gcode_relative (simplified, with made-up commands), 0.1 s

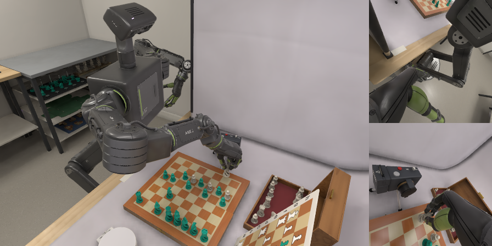R 449 -93 851, 1 1 -100, 86 50 1, 4, tips 14 37 125, 25 56 126, 6 57 125, -10 42 58, -22 41 53. L -16 347 855, -85 -20 -48, -49 63 60, 96, tips 15 12 123, 21 -106 124, 4 -106 125, -13 -107 122, -28 -104 102. Base. Camera 527 -740 1453, -30 78 -55, 94 35 -1

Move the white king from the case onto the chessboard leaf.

T1 G91 G1 X0.0 Y0.0 Z0.0 A0.0 B0.0 C0.0 S0.0
